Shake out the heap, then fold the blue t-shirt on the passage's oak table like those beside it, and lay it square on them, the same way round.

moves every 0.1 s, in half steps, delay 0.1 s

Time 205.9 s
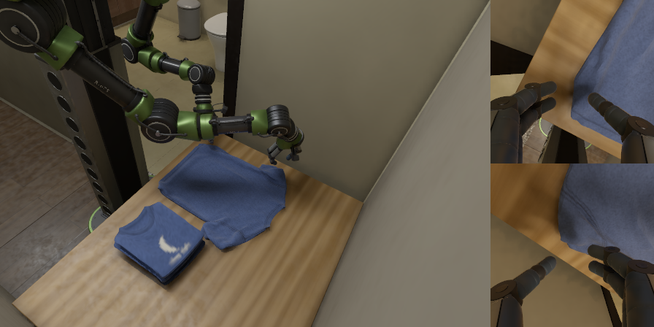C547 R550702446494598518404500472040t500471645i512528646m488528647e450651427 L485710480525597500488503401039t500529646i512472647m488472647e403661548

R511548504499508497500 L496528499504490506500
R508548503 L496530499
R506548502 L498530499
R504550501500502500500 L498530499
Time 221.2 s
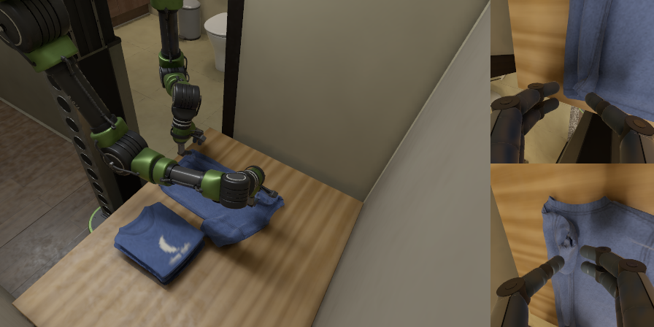C547 R526702405520592533456539419016t500483645i512516647m488516647e427664406 L469703454520592533452539421032t500525645i512476647m488476646e441675527

R526528577t500502500i500497500m500497500
R526528577t500504499i500496499m500496499
R524528576t500510496i500492497m500492497
R523526574t500501500i500499500m500499500
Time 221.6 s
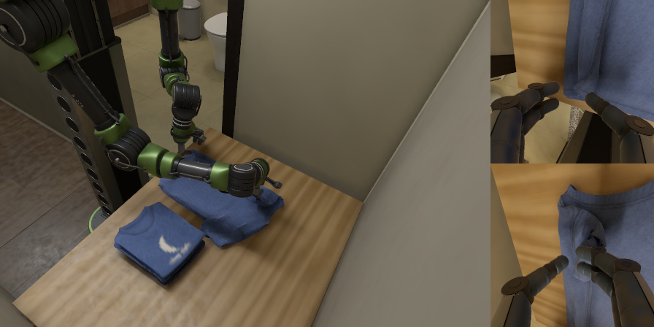C547 R530707418520592533456539419007t500488644i512512646m488512646e429664410 L469703455520592533452539421032t500525645i512476647m488476646e441675527

R516518552t500506498i500495499m500495499
R509510530t500498501i500501501m500501501
Rt500505498i500496498m500496498
Rt500495503i500503502m500504502
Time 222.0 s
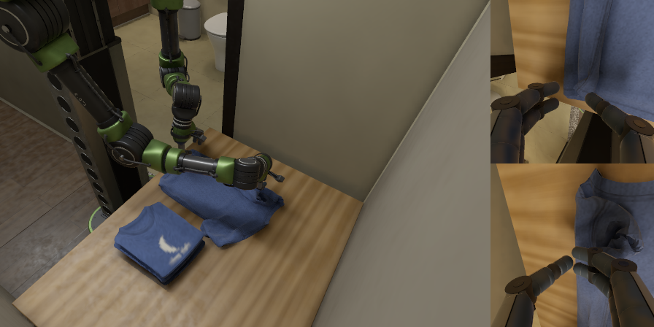C547 R533710426520592533456539419000t500492643i512508645m488508645e430664413 L469703455520592533452539421032t500525645i512476647m488476646e441675527

Ri500503502
Rm500504502
R498498499
hold
R497498497
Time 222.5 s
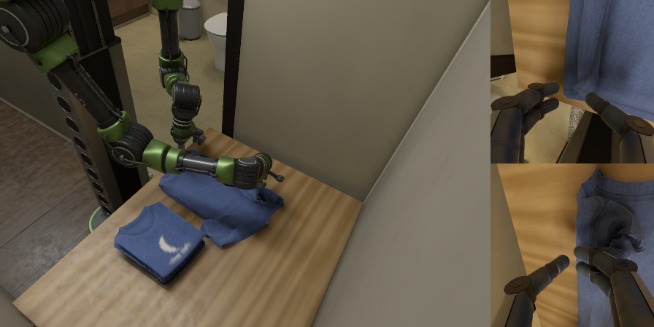C547 R533710426520592533456539419006t500488646i512511647m488511647e430664413 L469703455520592533452539421032t500525645i512476647m488476646e441675527

hold
hold
hold
hold
R500502506489502509500
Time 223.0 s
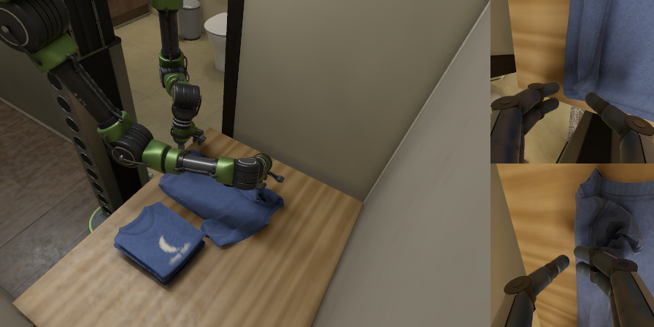C547 R533710425520592533456539419006t500488646i512511647m488511647e430664413 L469703455520592533452539421032t500525645i512476647m488476646e441675527

R500504513475504517500
R500506517465504522500
R500508517460504524500
R500510513460504524500
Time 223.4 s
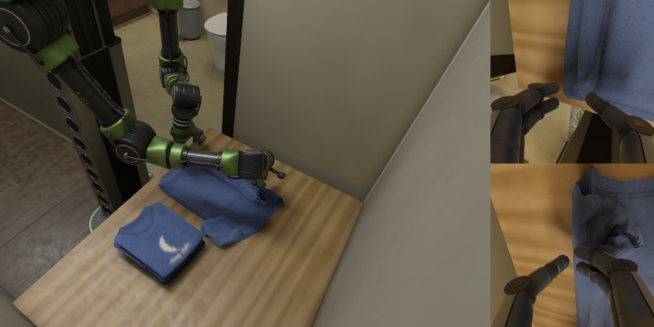C547 R533711427512597521452524416006t500488646i512511647m488511647e432663415 L469703455520592533452539421032t500525645i512476647m488476646e441675527

R501510511460504524500
R500512506463504521500
R501514504466504520500
R499516502468504519500
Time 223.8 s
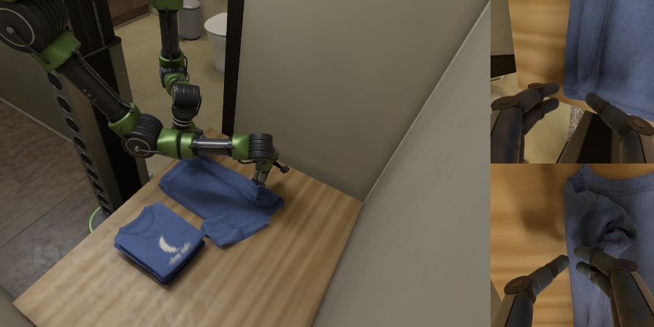C547 R533714428498600497448496415006t500488646i512511647m488511647e439660420 L469703455520592533452539421032t500525645i512476647m488476646e441675527

R497518501469504517500
R496518501469504517500
R496516499471504515500
R495510496479504512500
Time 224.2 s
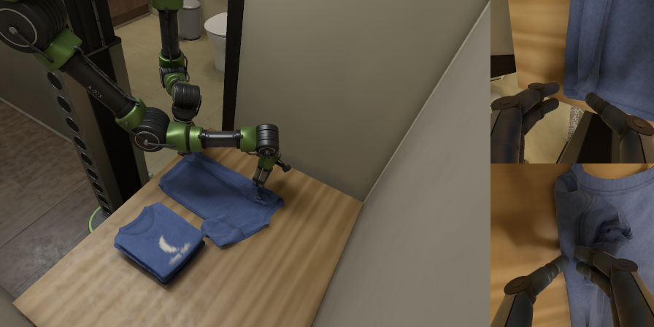C547 R533716428489598482447478418006t500488646i512511647m488511647e443657423 L469703455520592533452539421032t500525645i512476647m488476646e441675527

R493506491
R488502485
R484500480
R482500473
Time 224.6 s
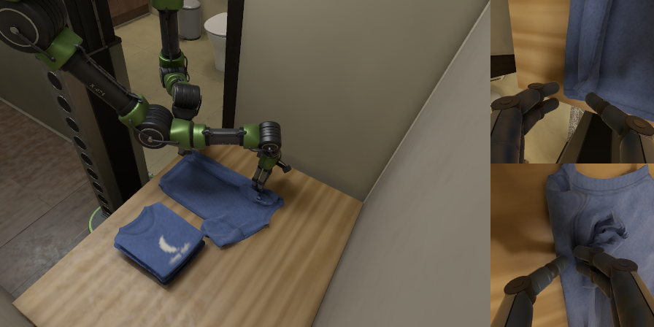C547 R531718425484596475447470420006t500488646i512511647m488511647e444656424 L469703455520592533452539421032t500525645i512476647m488476646e441675527

R479500468
R475500462
R471500456
R470500453
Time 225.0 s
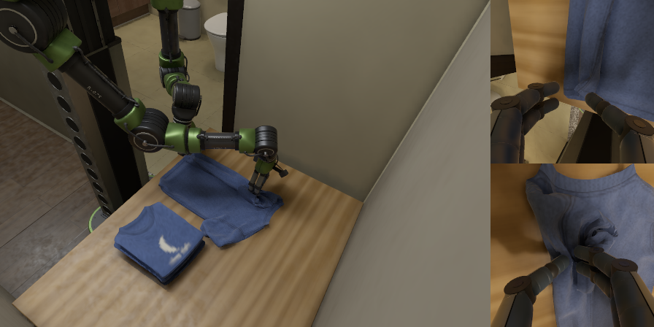C547 R528718421485596475447471420006t500488646i512511647m488511647e442658423 L469703455520592533452539421032t500525645i512476647m488476646e441675527

R468498451
R465500448
R467498448
R474500464
